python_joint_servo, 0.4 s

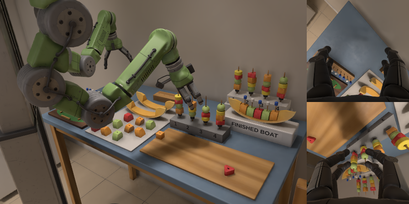R joints -12 -34 68 91 123 131 61, 472 -151 165, 39 -7 -92, 18 98 0, 37, tips 18 -27 146, 18 26 146, -18 26 146, -18 -27 146. L joints 45 -21 68 82 110 160 -133, 362 479 175, 15 14 -98, 94 -31 10, 126, tips 18 74 147, 18 -74 147, -18 -74 147, -18 74 147. Torso joints 718. Base. Camera 37 -910 583, 31 85 -43, 92 -38 -8
right.servo_j([-0.214, -0.588, 1.193, 1.595, 2.146, 2.294, 1.066])
right.gripper.move(0.037)
right.move_thumb(0.018, -0.027, 0.146)
right.move_index(0.018, 0.026, 0.146)
right.move_middle(-0.018, 0.026, 0.146)
right.move_ring(-0.018, -0.027, 0.146)
left.servo_j([0.788, -0.373, 1.186, 1.438, 1.914, 2.794, -2.329])
left.gripper.move(0.126)
left.move_thumb(0.018, 0.074, 0.147)
left.move_index(0.018, -0.074, 0.147)
left.move_middle(-0.018, -0.074, 0.147)
left.move_ring(-0.018, 0.074, 0.147)
torso.move(0.718)
base.move(0.000, 0.000, 0.000)

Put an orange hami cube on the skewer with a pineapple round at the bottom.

right.servo_j([-0.371, -0.627, 1.159, 1.627, 1.926, 2.385, 1.388])
left.servo_j([0.787, -0.372, 1.185, 1.438, 1.914, 2.794, -2.328])
